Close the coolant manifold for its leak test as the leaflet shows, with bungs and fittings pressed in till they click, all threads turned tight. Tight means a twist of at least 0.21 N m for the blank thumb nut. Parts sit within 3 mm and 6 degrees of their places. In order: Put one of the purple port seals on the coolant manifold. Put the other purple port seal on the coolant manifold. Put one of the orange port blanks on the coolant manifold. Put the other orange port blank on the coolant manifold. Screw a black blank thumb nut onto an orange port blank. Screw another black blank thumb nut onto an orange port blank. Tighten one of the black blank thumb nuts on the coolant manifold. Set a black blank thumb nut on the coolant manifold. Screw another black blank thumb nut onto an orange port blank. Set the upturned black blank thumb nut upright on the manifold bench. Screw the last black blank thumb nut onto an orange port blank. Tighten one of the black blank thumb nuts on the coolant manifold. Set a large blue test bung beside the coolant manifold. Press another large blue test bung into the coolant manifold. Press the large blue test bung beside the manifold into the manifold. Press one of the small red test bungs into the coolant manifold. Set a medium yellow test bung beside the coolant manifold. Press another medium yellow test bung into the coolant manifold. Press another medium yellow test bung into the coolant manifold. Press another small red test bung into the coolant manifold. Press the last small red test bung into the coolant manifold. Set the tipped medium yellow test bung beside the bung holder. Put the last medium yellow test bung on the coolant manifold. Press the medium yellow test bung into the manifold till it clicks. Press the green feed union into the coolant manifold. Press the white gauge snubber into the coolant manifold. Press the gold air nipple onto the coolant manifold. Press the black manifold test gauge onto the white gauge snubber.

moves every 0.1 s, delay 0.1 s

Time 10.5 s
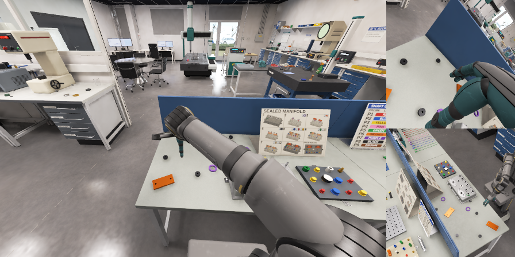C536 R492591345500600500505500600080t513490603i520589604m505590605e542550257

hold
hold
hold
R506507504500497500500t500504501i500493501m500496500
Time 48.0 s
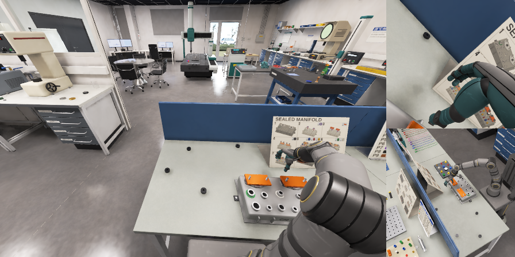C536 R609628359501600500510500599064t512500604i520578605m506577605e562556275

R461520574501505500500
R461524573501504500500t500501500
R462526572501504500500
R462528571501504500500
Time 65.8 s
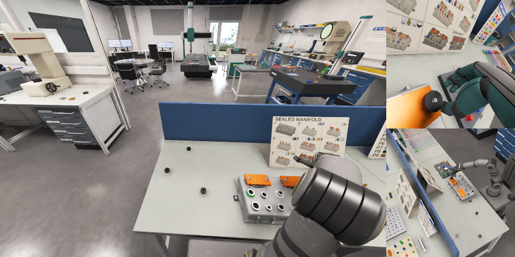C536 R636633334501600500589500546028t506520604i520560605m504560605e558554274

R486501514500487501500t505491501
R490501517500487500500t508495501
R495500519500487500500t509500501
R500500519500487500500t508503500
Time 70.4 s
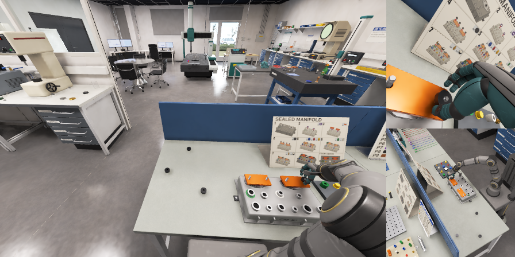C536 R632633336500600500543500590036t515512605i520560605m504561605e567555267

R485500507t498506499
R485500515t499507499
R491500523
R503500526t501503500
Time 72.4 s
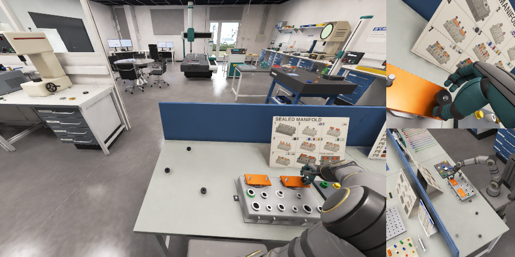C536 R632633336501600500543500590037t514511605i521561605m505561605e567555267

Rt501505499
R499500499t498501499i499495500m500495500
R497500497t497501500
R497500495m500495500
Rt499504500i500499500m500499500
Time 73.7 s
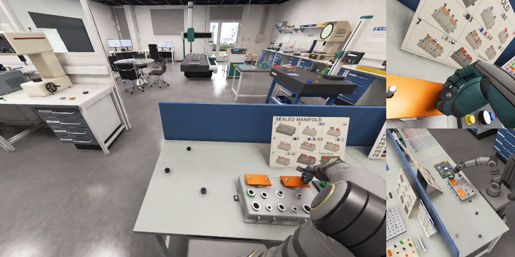C536 R631634335499600499566501575021t512521604i520555605m505556605e561553268

R500499501501533499500t503524491i498487496
R500499501500521499500
Rt503521493i499489497m500487495
Rt503519494i499490497m500489496
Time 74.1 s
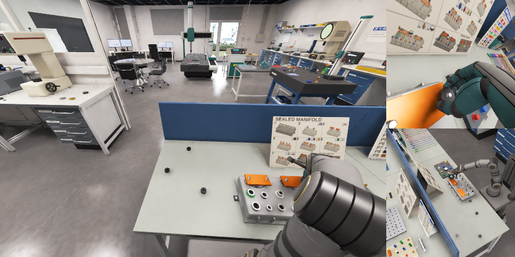C536 R631633335500600500590500543021t512521604i520555605m505556605e557553272

Rt503517495i499492497m500490496
Rt503514496i499493498m500491497
Rt502512497i499494498m500493497
Rt501505499i499498500m500497499
Rt499500500i500501500m499500500
R500499500t500499500m500501500
R500498500t500499500i500501500m500502500
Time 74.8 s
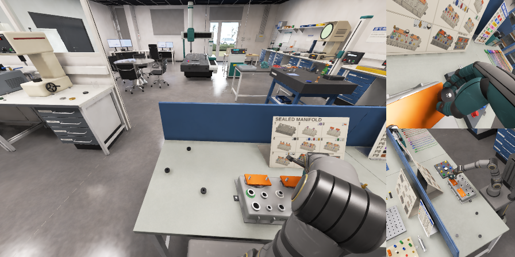C536 R631633335500600499591500542024t512519604i520556605m505557606e557553273

R499491501t501498500i500502500m500502500
R497483503t501496500i500504500m500504500
R485481514500495500500t500492500i500510500m500509500
R469485529500489500500t500492500i500510500m500509499
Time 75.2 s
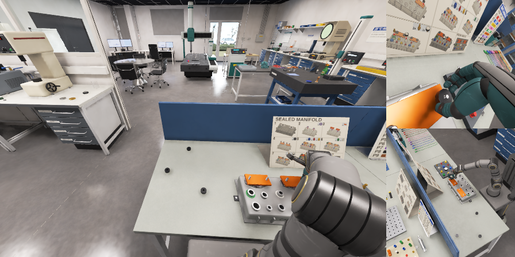C536 R630629336500600500591500542034t513515604i520561605m505563606e556553271

R453495544500483500500
R442503554500480500500m500503500
R437509558500478500500t500499500
R435512559500477500500
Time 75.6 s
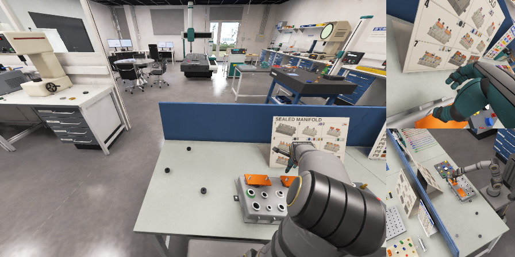C536 R616628349500600499582500557046t513510604i520568605m505569605e554553272

R433512559500477500500
R432513559500477501500e501508522
R430513556500477501500
R429513553501476501500
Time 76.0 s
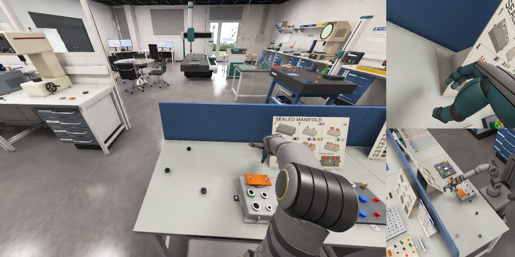C536 R592633370500600499563501578046t512510604i520568605m505569605e553555280

R426513548501476500500
R424512545501476500500
R421513541501476500500
R420513538500476501500
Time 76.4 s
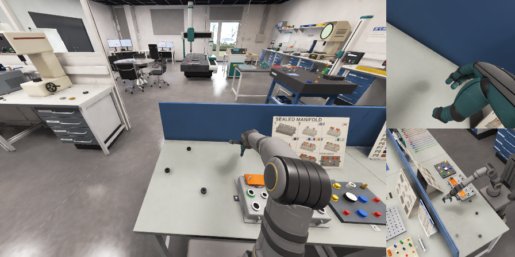C536 R568637385501600499540500592046t512510604i520568605m505569605e552559288

R419513534500476501500
R417512532500476501500
R416512529501476500500
R415513527501476500500
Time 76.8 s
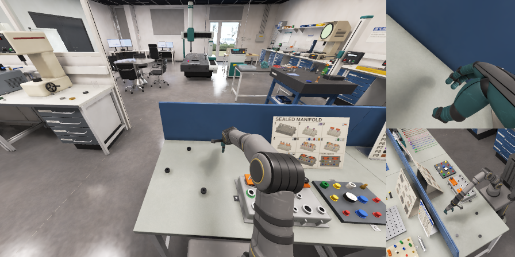C536 R545641394501600499518501598046t512510604i520568605m505569605e549563295

R415513524501476501500
R415513522500477501500
R418512519500478501500
R423511517501479500500
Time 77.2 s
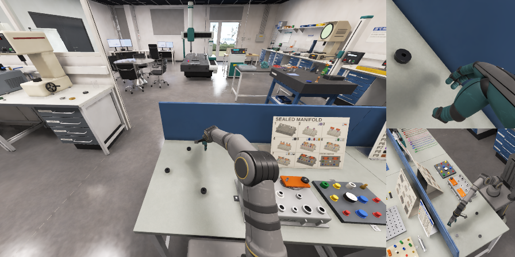C536 R518645402501600499491501600046t512510604i520568605m505569605e544571304

R437509513501483500500
R452507510501487500500
R470504506501492501500
hold
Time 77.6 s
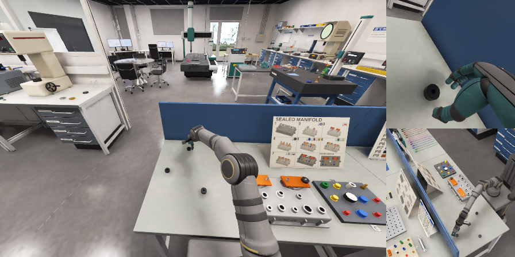C536 R497648406501600500473501596046t512510604i520568605m505569605e537581311

hold
hold
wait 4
R501499499
hold
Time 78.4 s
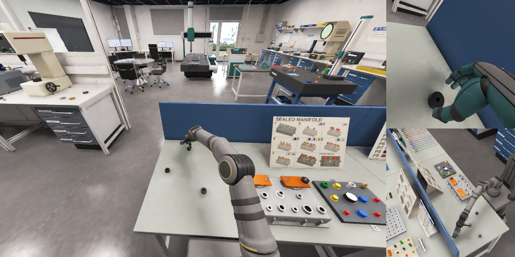C536 R495648407500600500471500596046t512510604i520568605m505569605e536583312

hold
R501499500
hold
R501499500
hold
R501502500t500505500i500495500m500495500
R501508499t500506500
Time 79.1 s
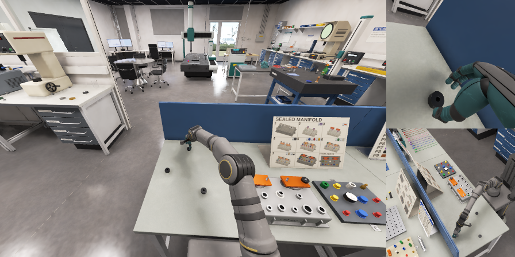C536 R495648407500600500471500596046t512510604i520568605m505569605e536583312

R501514498i500495500m500495500e504505504
R501517498t500504500i500495500m500495500e503506504
R501515499t500504500i500495500m500495500e502506503
R501511500t500504500i500495500m500495500
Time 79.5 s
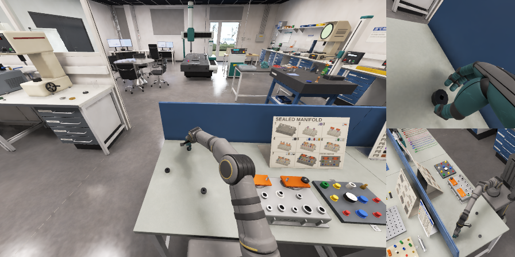C536 R495652406500600500471500596034t513515604i520562605m505563605e537584313

Rt500504500i500495500m500495500
R501502500t500504500i500495500m500495500
Rt500504500i500495500m500494500
Rt500502499i499498499m500498499
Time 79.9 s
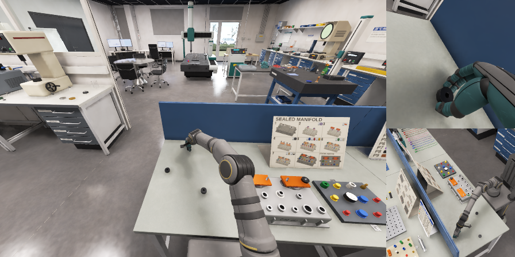C536 R495654406500600500471500596025t513519605i520557605m505557606e536585313

Rt501515496i498493498m500493497
Rt502525492i498489496m500490495
R501499500
R503493500500499500500i499488497m500489496
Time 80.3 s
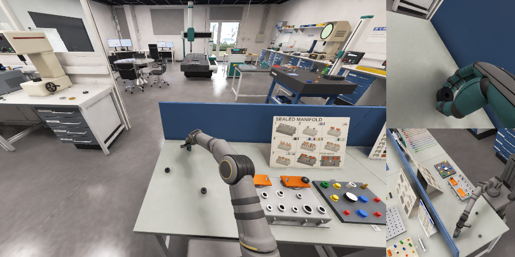C536 R495654406500600500471500596022t512521604i520555605m505555605e537585313

R507485502t503522493m499490496
R523480506500497500500t503520494i498489497m499491496
R542478512500495500500t503517495i498491497m499492497
R561479516499493500500t503514497i498492498m500494498
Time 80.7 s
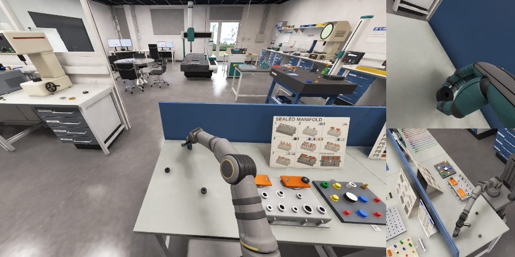C536 R497651407500600500470500595021t512521604i521555605m505555605e538584313

R573479517499492500500t502513497i499493498m500495498
R579478510500491500500t501512497
R581478498500490501500t501511497i499494498m500496498
R580477483500489501500i499493498
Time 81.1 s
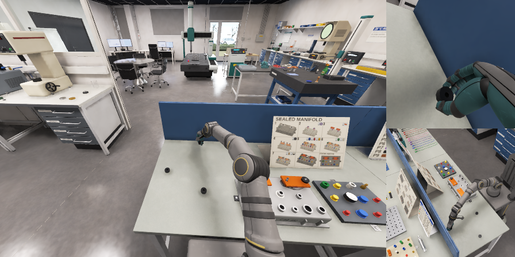C536 R521644412501600500461501592022t513521604i520556605m505555605e554586313

R578477472500489500500t501513497i499492498m500495499
R574477462500489500500t502519495i498490497m500492498
R571477456500490500500t503524492i498487496m500489496
R568478451499490500500t503522493i498488496m500490496e546481456
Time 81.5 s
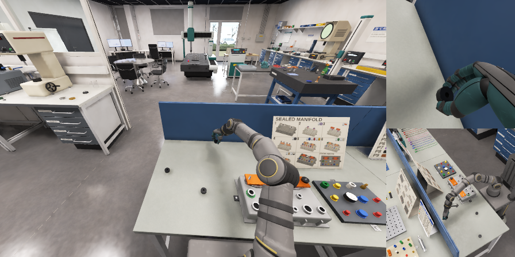C536 R545637403500600500450500587021t512521604i520556605m505555605e570579303

R566479449499490500500i498487496
R561480449499490500500t502519494i498488496
R556482450499491500500t502518495i499489497m500492497
R545485458499493500500t502516496i499491498
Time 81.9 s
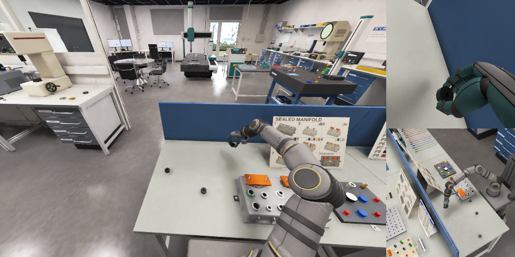C536 R566630388501600501441500581021t512521604i520555605m505554605e582574288

R534489467499495500500t502514497m500493498
R521493480t502513497i498492498m500494498
R511497489499498500500t501511497i499494498m500496498
Rt501507499i499496499m500498499
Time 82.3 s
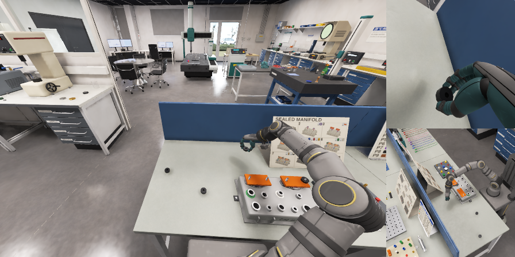C536 R577627378501600501437500577021t513520605i520555606m505554605e586573282

Rt501506499
Rt501508498i499495498m500497499
Rt501510498i499494499m500496499
Rt502511498
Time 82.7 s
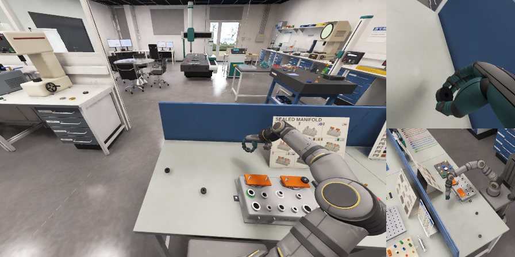C536 R578627377501600500436500577022t512520605i520555605m505555605e586573281

Rt502513497i499493498m500495498
R499500501t502512497
Rt501510498
Rm500496499
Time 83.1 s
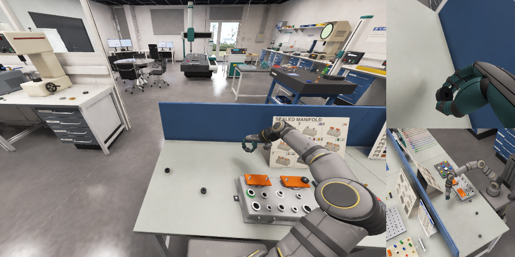C536 R578627377501600500436500577022t513520605i521555605m505555605e586573282

Rt501511498
hold
hold
B498499500
